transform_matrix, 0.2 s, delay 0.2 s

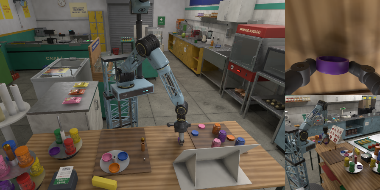R 650 180 39, 4 6 -100, -82 57 0, 50, tips 0 -38 176, 30 105 171, 0 35 178, -30 105 172. Base. Camera 1375 -521 899, -79 42 -45, 47 88 0
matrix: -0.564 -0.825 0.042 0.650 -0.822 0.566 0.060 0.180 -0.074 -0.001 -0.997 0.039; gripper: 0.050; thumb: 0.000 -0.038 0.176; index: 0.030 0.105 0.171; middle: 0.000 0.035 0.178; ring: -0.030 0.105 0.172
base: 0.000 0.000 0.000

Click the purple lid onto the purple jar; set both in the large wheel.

matrix: -0.539 -0.825 0.169 0.642 -0.785 0.565 0.255 0.167 -0.306 0.004 -0.952 0.037; gripper: 0.035; thumb: 0.000 -0.032 0.174; index: 0.030 0.096 0.176; middle: 0.000 0.024 0.176; ring: -0.030 0.109 0.170
